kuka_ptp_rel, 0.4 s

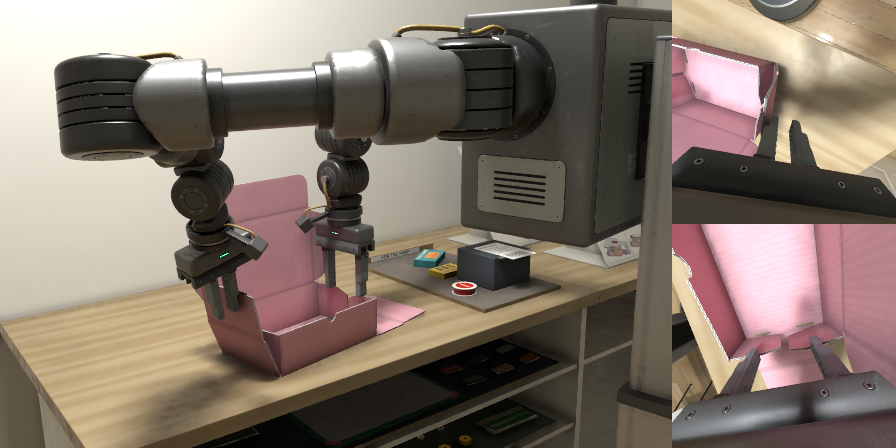R joints 90 -6 -112 80 -69 4 -93, 496 19 83, 0 0 -100, 100 0 0, 70. L joints 89 59 -103 118 -61 -8 -35, 471 314 126, 17 -24 -96, 4 97 -23, 17. Torso joints 796. Base. Camera -383 914 492, 69 -69 -23, -71 -70 -3

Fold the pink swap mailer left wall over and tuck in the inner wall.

R: GRIP(70.3)
L: PTP_REL {A1 1.12, A2 -15.07, A3 -1.59, A4 2.71, A5 -10.22, A6 -7.67, A7 19.47}
L: GRIP(62.1)
